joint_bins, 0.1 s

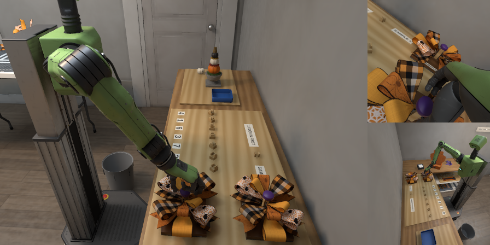R joints -55 128 112 -23 129, 478 -364 934, -2 0 -100, 100 -3 -2, 55, tips 14 12 124, 24 81 126, 6 81 125, -10 40 65. Torso joints 743. Base. Camera 494 -972 1593, -3 84 -54, 100 4 0

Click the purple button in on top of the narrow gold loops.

133 120 132 124 120 145 128 128 128 128 128 128 128 128 128 128 128 128 128 128 128 128
